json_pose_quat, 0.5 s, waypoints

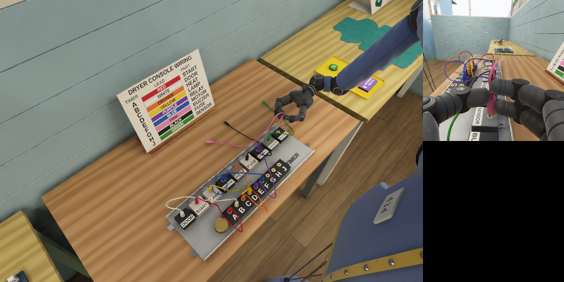R 454 -592 138, 28 95 -11, 96 -29 -2, 2, tips 0 -16 159, 15 5 160, -15 12 161. Base. Camera 307 243 1031, 31 -52 -80, -87 -49 -2
{"arm": {"position": [0.454, -0.592, 0.138], "rotation": [0.406, -0.602, -0.437, -0.530], "gripper": 0.002, "thumb": [0.000, -0.016, 0.159], "index": [0.015, 0.005, 0.160], "middle": [-0.015, 0.012, 0.161]}, "base": [0.000, 0.000, 0.000]}

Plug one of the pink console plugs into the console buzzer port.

{"arm": {"position": [0.454, -0.592, 0.119], "rotation": [0.410, -0.601, -0.434, -0.532], "gripper": 0.000, "thumb": [0.000, -0.010, 0.156], "index": [0.015, 0.002, 0.158], "middle": [-0.015, 0.005, 0.158]}}
